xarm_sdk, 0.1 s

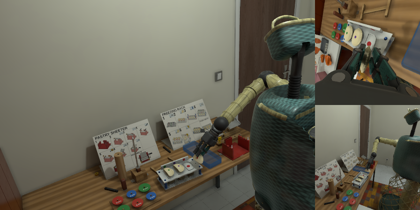R 532 134 160, 19 63 -75, 5 -77 -63, 22. Base. Camera -506 886 1046, 83 -41 -39, -48 -87 -11
arm.set_servo_cartesian([531.7, 134.4, 159.6, -140.1, -10.4, -5.1])
arm.set_gripper_position(165)
base.move(0.0, 0.0, 0.0)

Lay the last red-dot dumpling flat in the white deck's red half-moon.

arm.set_servo_cartesian([533.4, 143.2, 156.6, -137.2, -10.2, -12.6])
arm.set_gripper_position(152)
base.move(0.1, 0.0, 0.0)
